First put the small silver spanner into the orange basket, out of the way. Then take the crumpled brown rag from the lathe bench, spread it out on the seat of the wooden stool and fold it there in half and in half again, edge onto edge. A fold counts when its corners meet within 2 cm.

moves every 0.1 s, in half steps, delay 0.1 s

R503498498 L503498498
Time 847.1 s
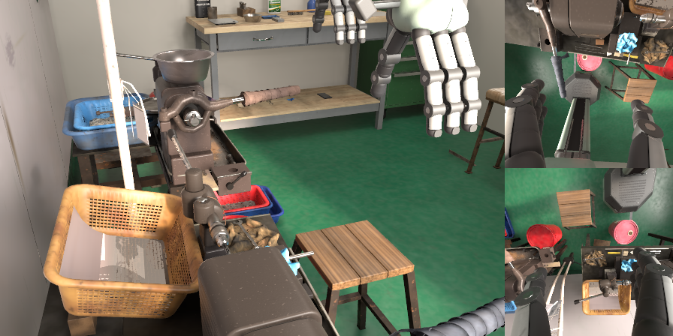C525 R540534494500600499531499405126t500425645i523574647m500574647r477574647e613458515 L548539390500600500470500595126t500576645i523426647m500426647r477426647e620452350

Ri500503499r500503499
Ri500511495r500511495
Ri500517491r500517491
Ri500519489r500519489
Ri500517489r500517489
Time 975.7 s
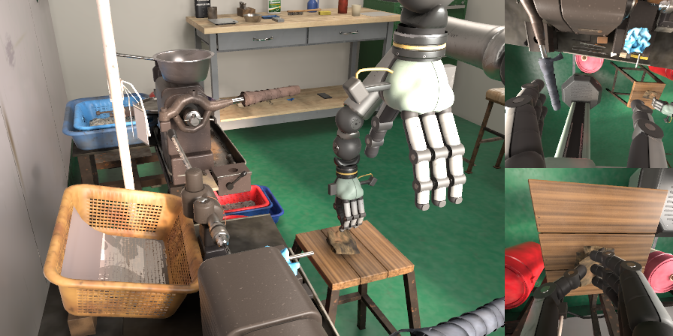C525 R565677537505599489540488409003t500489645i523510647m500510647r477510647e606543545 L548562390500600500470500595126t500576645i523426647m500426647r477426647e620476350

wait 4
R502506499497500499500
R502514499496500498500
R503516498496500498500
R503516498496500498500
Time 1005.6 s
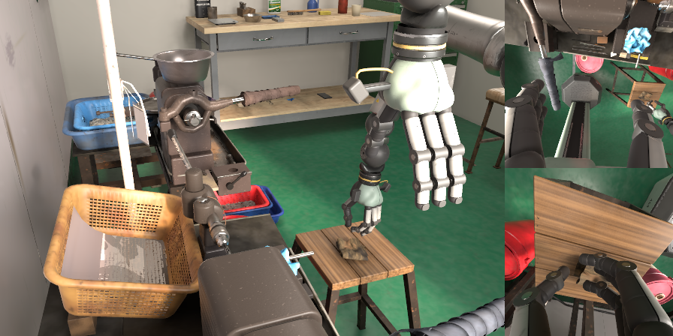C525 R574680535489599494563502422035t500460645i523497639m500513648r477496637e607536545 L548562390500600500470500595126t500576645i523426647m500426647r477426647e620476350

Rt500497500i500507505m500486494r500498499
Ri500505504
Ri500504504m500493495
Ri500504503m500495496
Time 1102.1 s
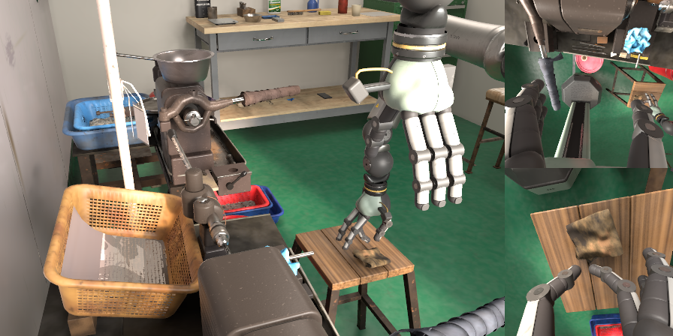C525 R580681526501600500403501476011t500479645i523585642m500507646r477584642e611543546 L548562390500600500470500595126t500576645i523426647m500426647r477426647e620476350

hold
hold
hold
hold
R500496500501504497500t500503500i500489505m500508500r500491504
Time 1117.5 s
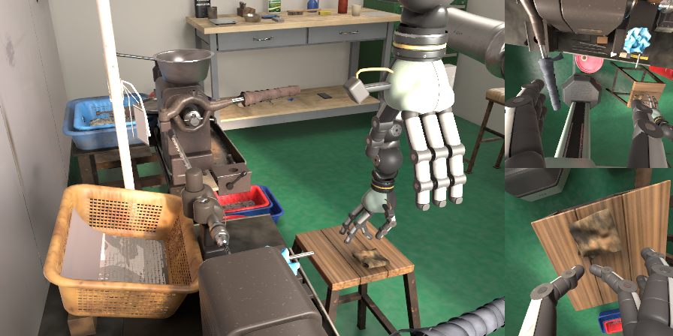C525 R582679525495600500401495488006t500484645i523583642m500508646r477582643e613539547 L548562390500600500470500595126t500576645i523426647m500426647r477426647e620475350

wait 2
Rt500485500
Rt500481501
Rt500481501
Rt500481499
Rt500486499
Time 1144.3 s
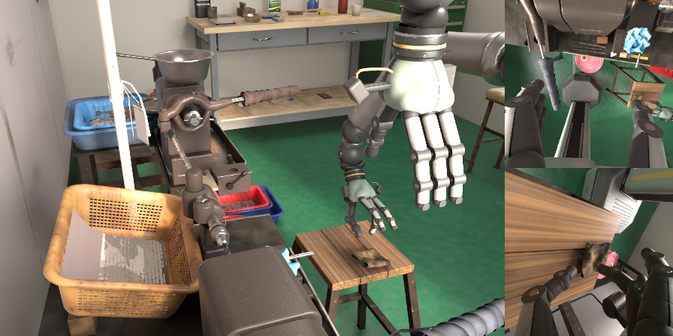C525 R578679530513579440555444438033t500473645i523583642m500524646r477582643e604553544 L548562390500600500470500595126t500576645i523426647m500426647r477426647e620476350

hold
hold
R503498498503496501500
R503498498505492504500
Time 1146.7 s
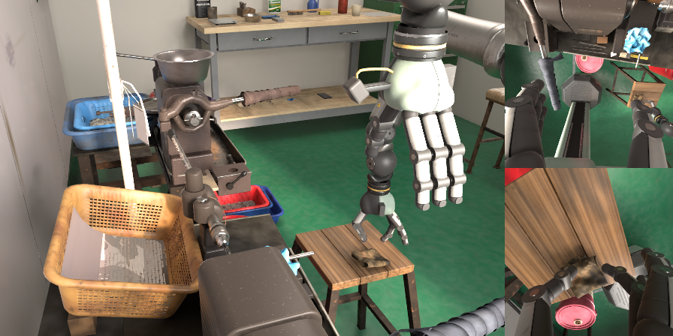C525 R582681524500600500600500498036t500473645i523583642m500527646r477582643e608539545 L548562390500600500470500595126t500576645i523426647m500426647r477426647e620476350

R502498499500500500500
hold
hold
R501508497
R501518497
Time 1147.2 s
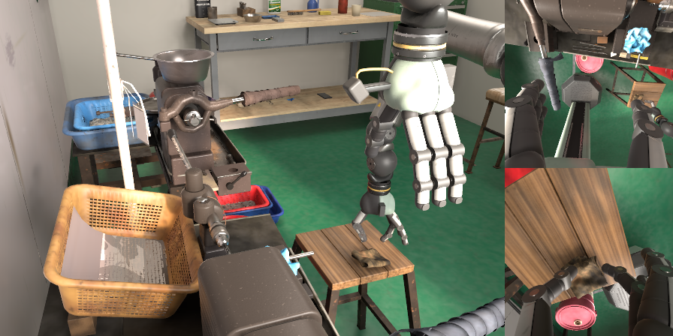C525 R582681524500600500600500498036t500473645i523583642m500527646r477582643e608539545 L548562390500600500470500595126t500576645i523426647m500426647r477426647e620476350

R503522498
R503522501
R502518499
R502512499
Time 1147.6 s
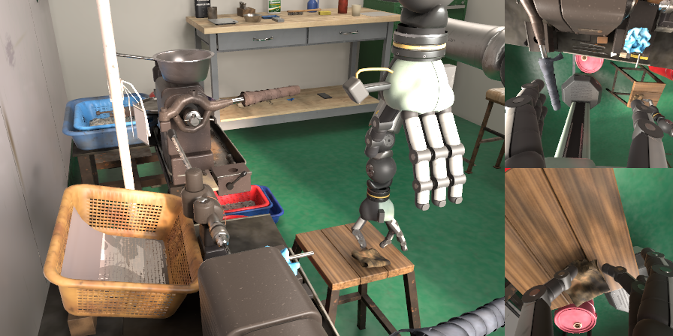C525 R582686524500600499600500498036t500473645i523583642m500527646r477582643e606545545 L548562390500600500470500595126t500576645i523426647m500426647r477426647e620476350

R502510499
R503510501
R503508501
R502504499
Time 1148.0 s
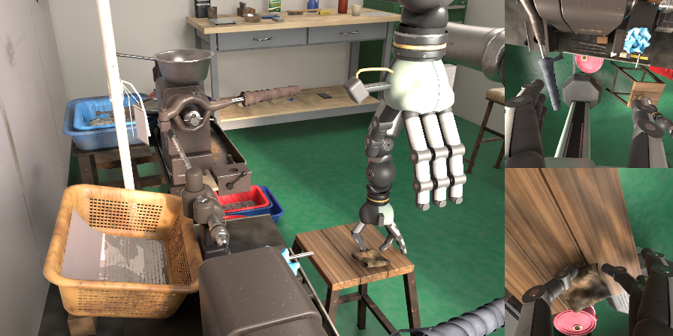C525 R582689524500600499600500498036t500473645i523583642m500527646r477582643e605546545 L548562390500600500470500595126t500576645i523426647m500426647r477426647e620476350

R502502499
R502502499
R502504499
R502504499
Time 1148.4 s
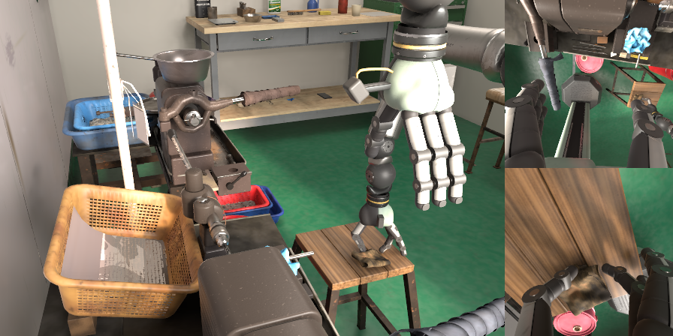C525 R582690524500600500600500498036t500474644i523583642m500527646r477582643e605547545 L548561390500600500470500595126t500576645i523426647m500426647r477426647e620475350

hold
Rm500501500
hold
Rm500501501
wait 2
Rm500493502
hold
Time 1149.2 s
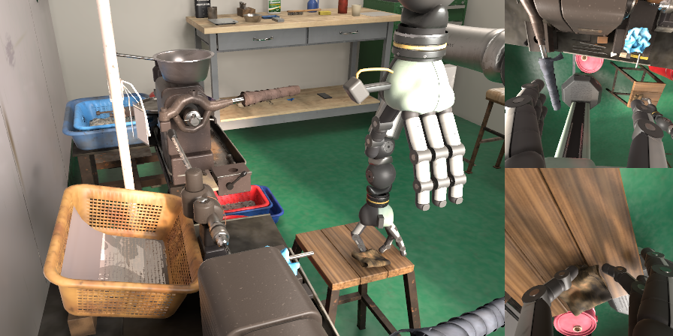C525 R582690524500600500600500498035t500474644i523583642m500527647r477582643e605547545 L549562390500600500470500595126t500576645i523426647m500426647r477426647e620476350

hold
R497504499501500502500
hold
R497506499
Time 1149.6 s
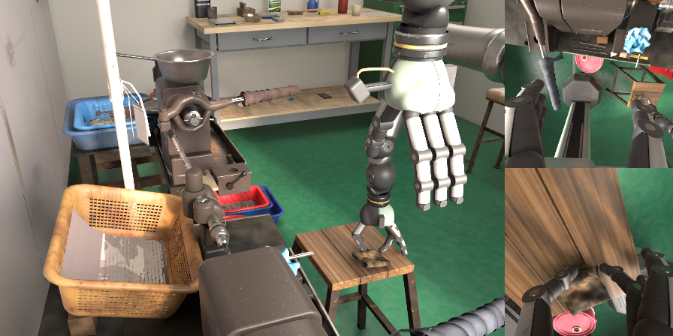C525 R583689524501600500600499498032t500474645i523583642m500524648r477582643e605547545 L549561390500600500470500595126t500576645i523426647m500426647r477426647e620476350

hold
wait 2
R497504499500500500500
R499504498499500498500
R502504499499500498500
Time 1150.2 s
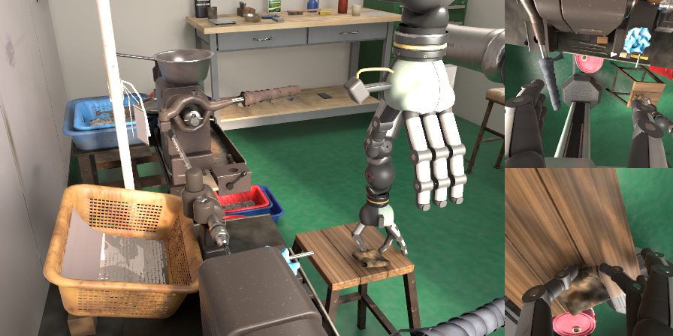C525 R583690524503600500600497498032t500474645i523583642m500524648r477582643e605548545 L548562390500600500470500595126t500576645i523426647m500426647r477426647e620476350

R502502499501500497500
hold
Rm500498500
Rm500497500
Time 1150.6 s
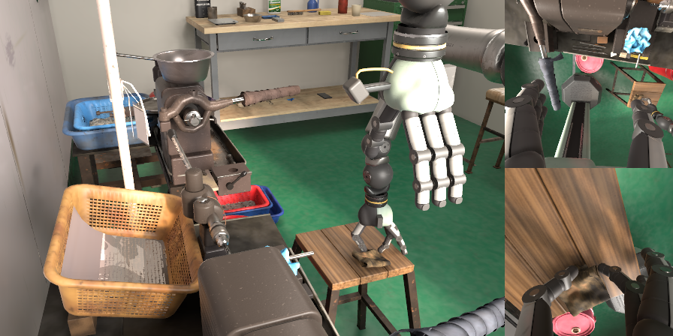C525 R583690524504600500600496498029t500474644i523583642m500521648r477582643e605548545 L548562390500600500470500595126t500576645i523426647m500426647r477426647e620476350

Rm500496501
Rm500496501
hold
Rm500489498
Rm500488497
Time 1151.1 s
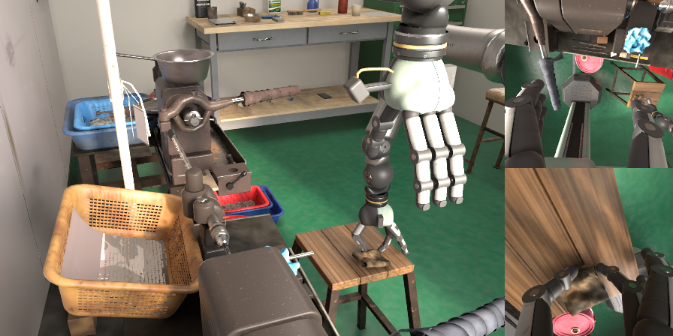C525 R583689524505600500600495498027t500474645i523583642m500519649r477582643e605548545 L549561390500600500470500595126t500576645i523426647m500426647r477426647e620476350

Rm500489498
hold
hold
hold
hold
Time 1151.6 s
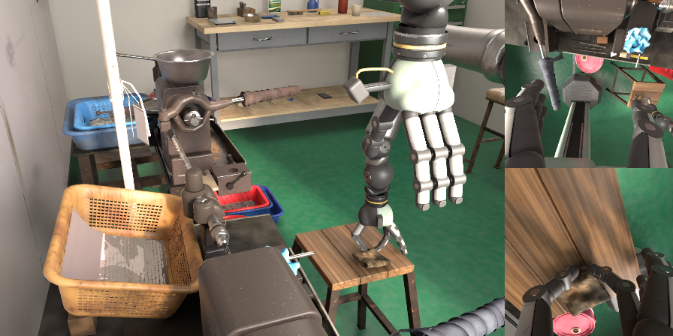C525 R583690524504600500600496498014t500475644i523583642m500507647r477582643e605548545 L548561390500600500470500595126t500576645i523426647m500426647r477426647e620476350

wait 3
R502502499501500497500
R502500499500500496500
R502500499498500494500
hold
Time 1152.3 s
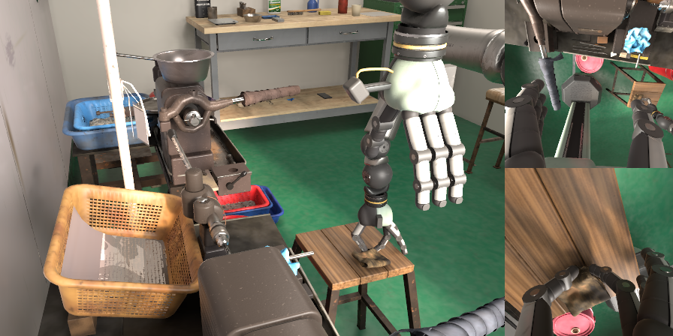C525 R583689524506600500600494498014t500475644i523583642m500507647r477582643e604548545 L548561390500600500470500595126t500576645i523426647m500426647r477426647e620476350

R502500499501500497500
R502502499501500497500
hold
hold
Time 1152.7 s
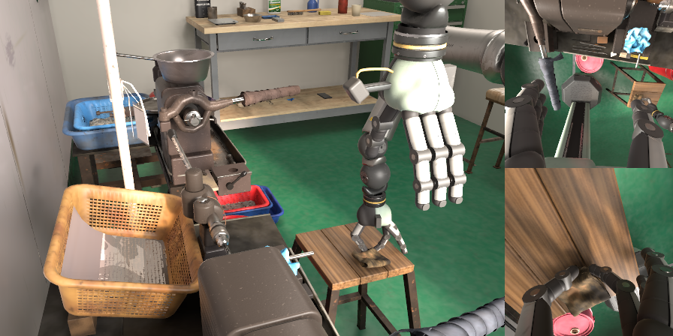C525 R583689524507600500600493498014t500475644i523583642m500507647r477582643e604549545 L549561390500600500470500595126t500576645i523426647m500426647r477426647e620476350

Rm500505499
Rm500507499
hold
Rm500509500
Rm500510500
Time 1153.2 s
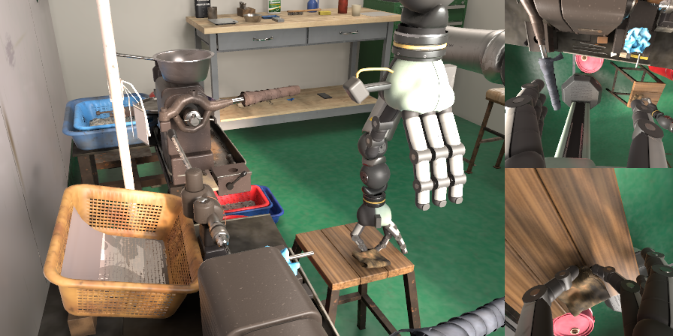C525 R582689524507600500600493498020t500476644i523583642m500513646r477582643e604549544 L548561390500600500470500595126t500576645i523426647m500426647r477426647e620476350

Rm500510501
Rm500511501
Rm500511500
Rm500511500
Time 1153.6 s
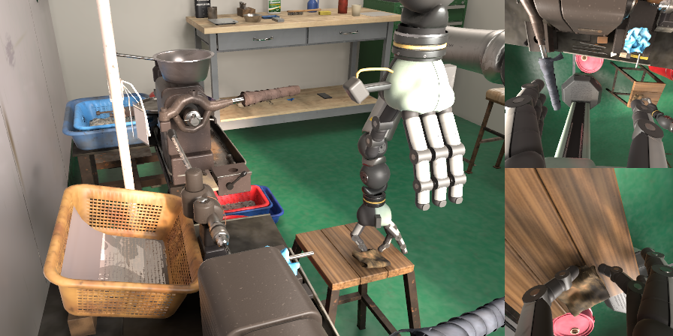C525 R582689524507600500600493498032t500476644i523583642m500525647r477582643e604549544 L548561390500600500470500595126t500576645i523426647m500426647r477426647e620476350

Rm500511500
hold
hold
R503496498
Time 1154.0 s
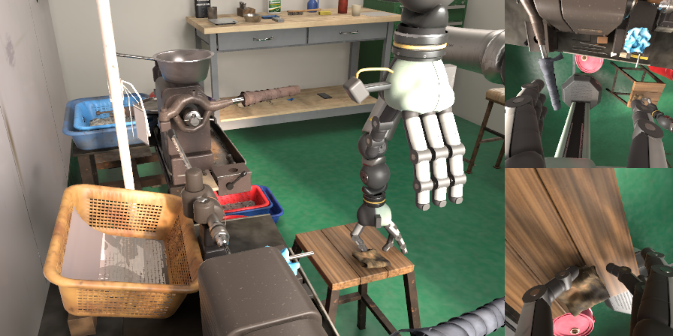C525 R582689524507600500600493498043t500476644i523583642m500536647r477582643e604549544 L549561390500600500470500595126t500576645i523426647m500426647r477426647e620476350

R503490498
R502486499
R502482499
R502472499
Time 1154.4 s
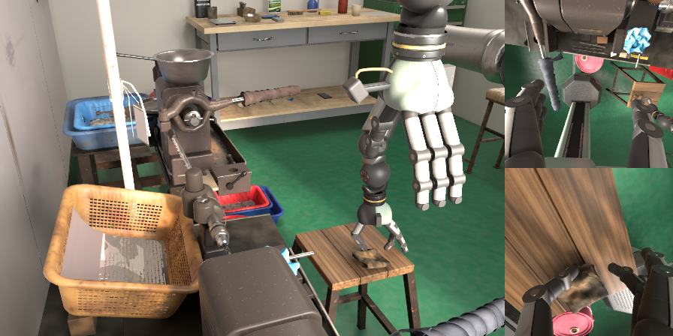C525 R583688524508600500600492498045t500474645i523583642m500537647r477582643e604548545 L548562390500600500470500595126t500576645i523426647m500426647r477426647e620476350

R502464499
R500464500
R502470499
R503482501
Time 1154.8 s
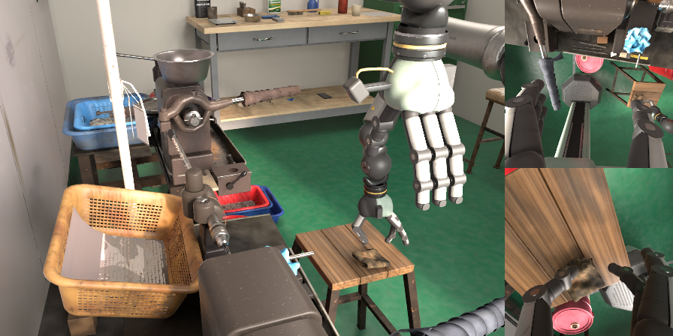C525 R583681524508600500600492498045t500474645i523583642m500537647r477582643e607541545 L548561390500600500470500595126t500576645i523426647m500426647r477426647e620476350

hold
hold
R497490507
R494482513497504499500e511492502
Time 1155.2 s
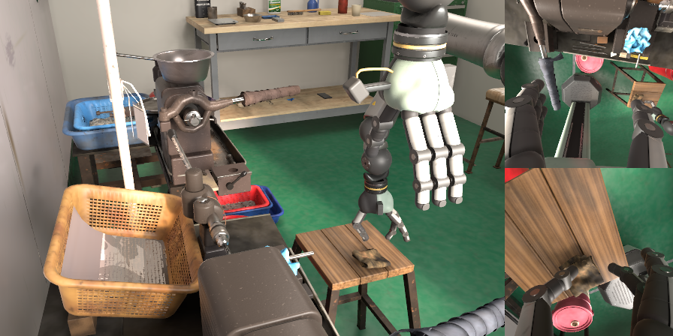C525 R583679524508600500600492498045t500474645i523583642m500537647r477582643e607540545 L548561390500600500470500595126t500576645i523426647m500426647r477426647e620476350

R495486515494514499500
R498492511489522498500
R498496508486528497500
R498498508486532497500
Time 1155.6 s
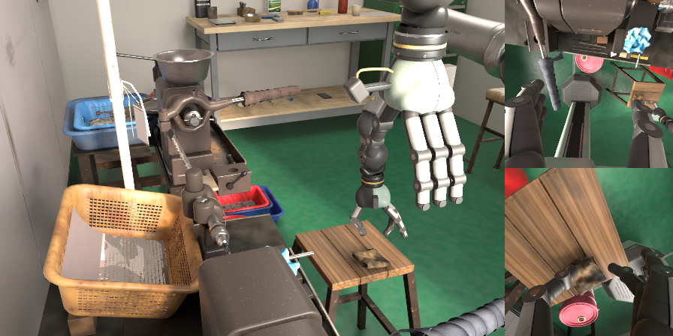C525 R582677527509599494599491489045t500474645i523583642m500537647r477582643e609538546 L549561390500600500470500595126t500576645i523426647m500426647r477426647e620476350

R499500506486532497500
R500500504483532496500
R500502504483534496500
R502502506485534498500
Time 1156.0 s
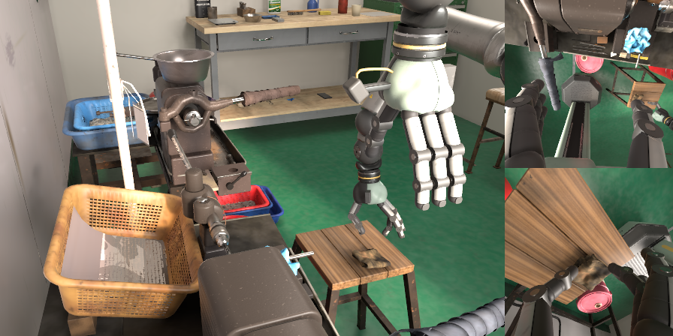C525 R581677528508597479592484464045t500474645i523583642m500537647r477582643e610538546 L548561390500600500470500595126t500576645i523426647m500426647r477426647e620476350

R500502504485534498500
R500500504485532495500
R500502504485532495500
R500502504485534498500
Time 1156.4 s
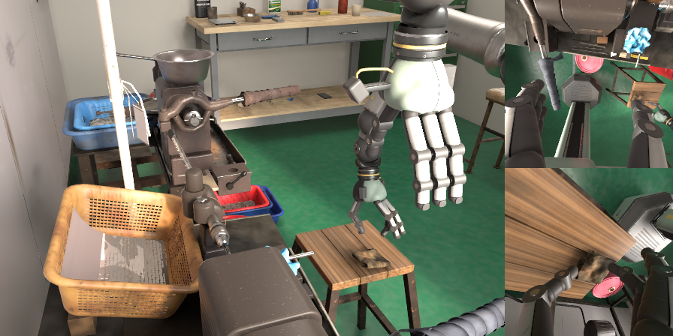C525 R580678529504594466579476444045t500474645i523583642m500537647r477582643e610539546 L548561390500600500470500595126t500576645i523426647m500426647r477426647e620476350

R500502504485534498500
R502502503483532496500
R502502503486530497500
R502500503489526498500
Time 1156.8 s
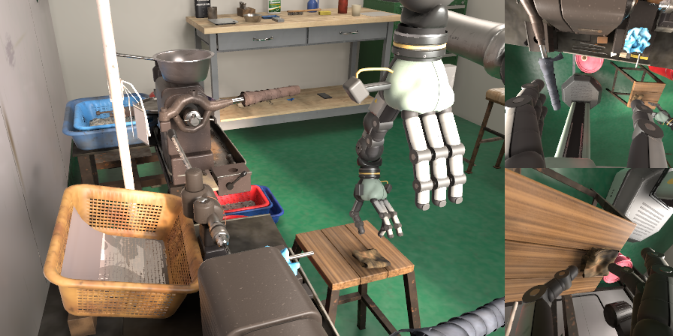C525 R580679530497589455562467429045t500474645i523583642m500537647r477582643e611541546 L548561390500600500470500595126t500576645i523426647m500426647r477426647e620476350

R501500502492518498500
R503500501494512499500
hold
hold
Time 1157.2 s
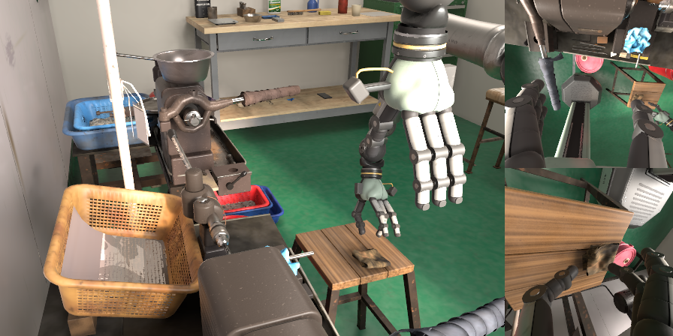C525 R580679530492587451553462424045t500474645i523583642m500537647r477582643e611542546 L548561390500600500470500595126t500576645i523426647m500426647r477426647e620476350

hold
R501484497t500480501i500479505m500509500r500480505
R502468499t500474500i500467504m500513500r500468504
R502448499t500473500i500474503m500515500r500474503
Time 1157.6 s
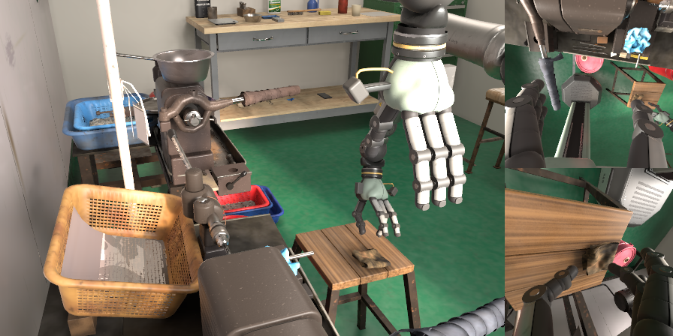C525 R580678530492587451552462424049t500472645i523579644m500539647r477579644e611541546 L548562390500600500470500595126t500576645i523426647m500426647r477426647e620476350

R502432499t500479500i500491500m500513500r500491500
R502422499t500483500i500505500m500512500r500504500
R504420500t500486500i500510500m500512500r500510500e537444495
R503420501t500489500i500511500m500512500r500511500e538446492
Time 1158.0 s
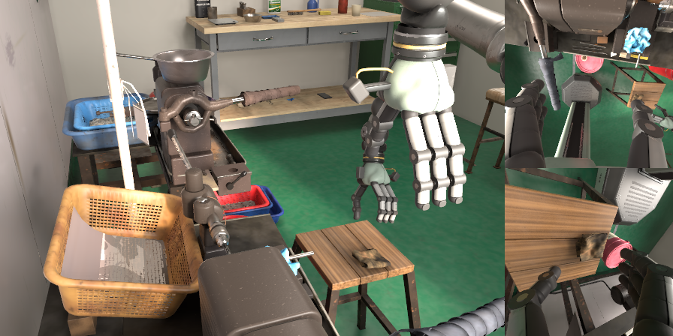C525 R580662530492587451552462424097t500442646i523558647m500557647r477558647e619526546 L548561390500600500470500595126t500576645i523426647m500426647r477426647e620475350

R502428499t500491499i500509499m500509499r500509499e529450489
R503448498t500493499
R502466499
R502484499i500501500r500501500
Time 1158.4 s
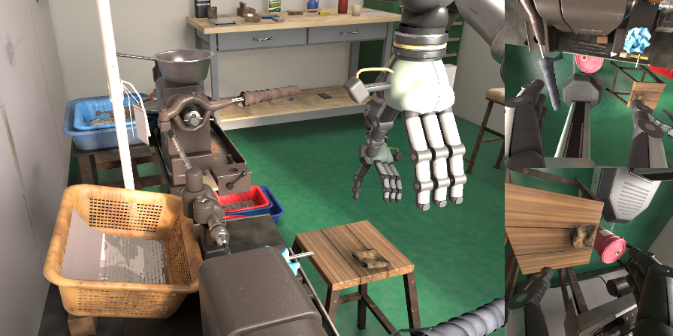C525 R580650530492587451552462424116t500433645i523567646m500567647r477567647e624518544 L549561390500600500470500595126t500576645i523426647m500426647r477426647e620476350

hold
R502498499
hold
hold
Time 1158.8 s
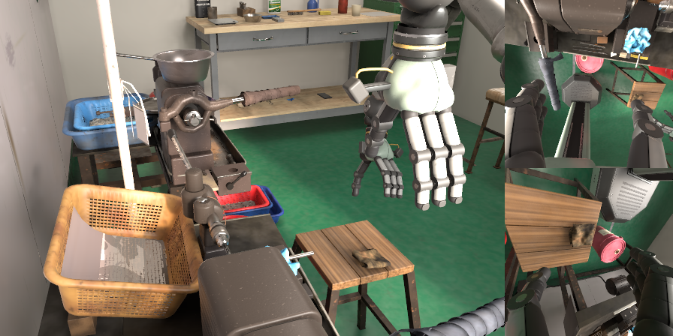C525 R580648531492587451552462424120t500430645i523568646m500568646r477568646e624517543 L548562390500600500470500595126t500576645i523426647m500426647r477426647e620476350

hold
hold
hold
hold
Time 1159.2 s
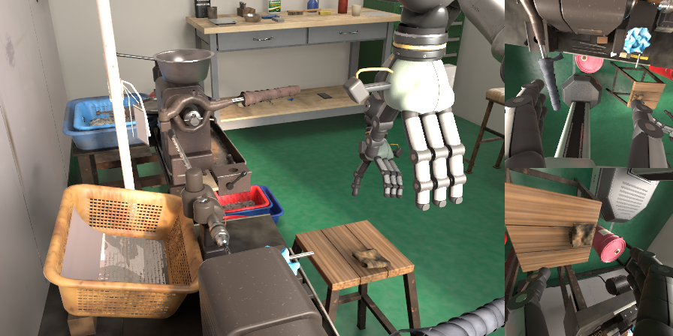C525 R580648530492587451552462424120t500430645i523568646m500568646r477568647e624517543 L548562390500600500470500595126t500576645i523426647m500426647r477426647e620476350

hold
hold
hold
hold
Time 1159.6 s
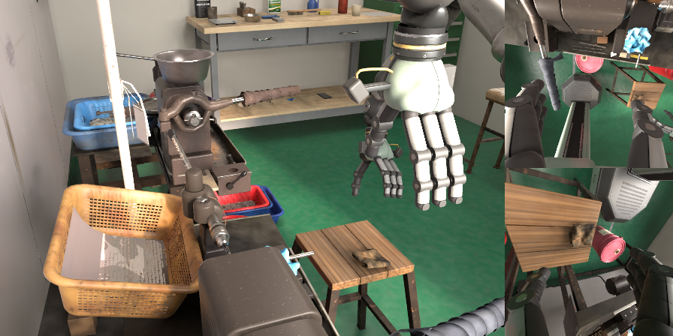C525 R580648530492587451552462424120t500430645i523568646m500568646r477568647e624517543 L548562390500600500470500595126t500576645i523426647m500426647r477426647e620476350

done
